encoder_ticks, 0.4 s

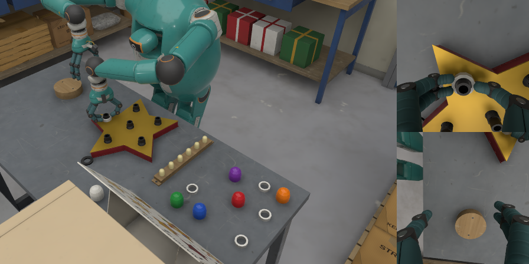R joints 88 61 -64 125 96 -92 71, 354 -136 144, 0 0 -100, 97 22 0, 115, tips 0 -67 145, 12 65 147, -12 66 147. L joints 90 44 -82 101 -93 80 -125, 435 71 38, 0 1 -100, -93 36 0, 31, tips 0 26 129, 12 -22 130, -12 -23 130. Torso joints 478. Base. Camera 1034 1074 948, -57 -49 -66, -66 75 1
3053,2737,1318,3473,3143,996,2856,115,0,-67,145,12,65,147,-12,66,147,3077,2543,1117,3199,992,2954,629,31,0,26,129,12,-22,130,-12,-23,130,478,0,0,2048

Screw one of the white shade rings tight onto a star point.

3053,2737,1318,3473,3142,996,2856,116,0,-67,145,12,65,147,-12,66,146,3078,2544,1115,3197,995,2954,157,34,0,28,129,12,-24,131,-12,-25,130,478,0,0,2048
